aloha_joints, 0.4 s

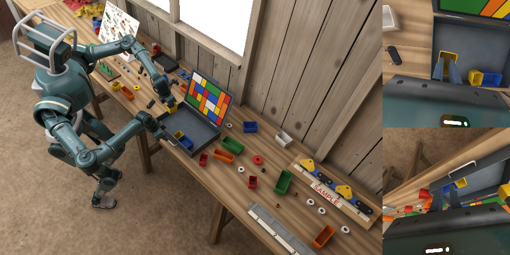R joints 85 50 -80 100 -103 73 25, 554 -201 137, 40 19 -90, -44 90 -1, 16. L joints 109 3 -117 67 -79 77 -83, 572 32 132, 23 18 -96, 60 -80 -1, 13. Torso joints 382. Base. Camera 694 -1077 1274, -1 64 -77, 100 2 1
[1.902, 0.054, -2.043, 1.178, -1.378, 1.340, -1.449, 0.12, 1.482, 0.875, -1.399, 1.749, -1.802, 1.269, 0.434, 0.15, 0.382, 0.000, 0.000, 0.000]

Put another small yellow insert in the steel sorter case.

[1.763, -0.189, -2.045, 0.766, -1.363, 1.393, -1.472, 0.15, 1.482, 0.943, -1.355, 1.721, -1.544, 1.360, -0.191, 0.15, 0.382, 0.000, 0.000, 0.000]
